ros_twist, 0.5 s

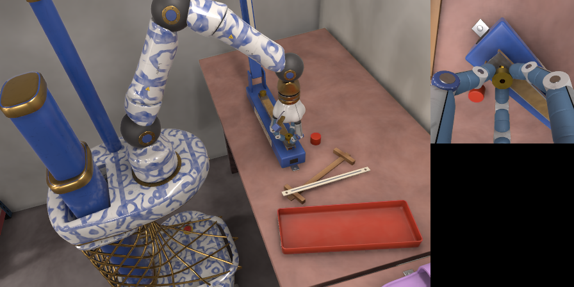R 475 -81 873, 0 0 -100, -21 98 0, 19, tips 0 -18 147, 15 9 147, -15 8 146. Camera 130 -788 1662, 11 70 -71, 94 -30 -15

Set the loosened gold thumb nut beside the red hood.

twist: {linear: {x: 0.000, y: 0.000, z: 0.020}, angular: {x: 0.00, y: 0.00, z: 0.00}}
gripper: {position: 0.004}
thumb: {thumb_x: 0.000, thumb_y: 0.000, thumb_z: -0.002}
index: {index_x: -0.002, index_y: -0.001, index_z: -0.002}
middle: {middle_x: 0.002, middle_y: -0.002, middle_z: -0.002}
